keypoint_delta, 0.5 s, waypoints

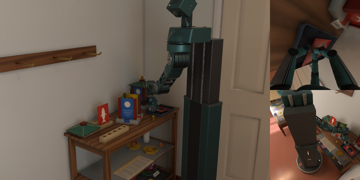R 157 740 2138, 34 76 55, 53 -64 56, 5, tips 0 -20 155, 4 2 150, -7 4 151. Base. Camera 782, 0 26 96, 100 1 0

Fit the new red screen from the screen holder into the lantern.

R512491512456543457527470531t500477497i532518502m470517501 B500500500
